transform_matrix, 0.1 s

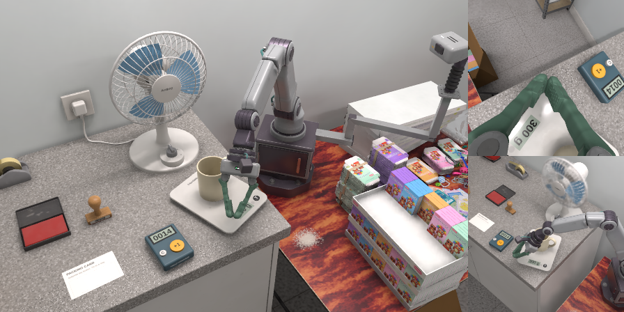R 568 -37 93, 65 5 -76, 8 -100 0, 0. Camera 1225 142 845, -74 -20 -65, -27 96 1
matrix: 0.757 0.078 0.649 0.568 0.062 -0.997 0.047 -0.037 0.651 0.005 -0.759 0.093; gripper: 0.000

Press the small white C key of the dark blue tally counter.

matrix: 0.747 0.043 0.663 0.610 0.032 -0.999 0.029 -0.073 0.664 0.000 -0.748 0.092
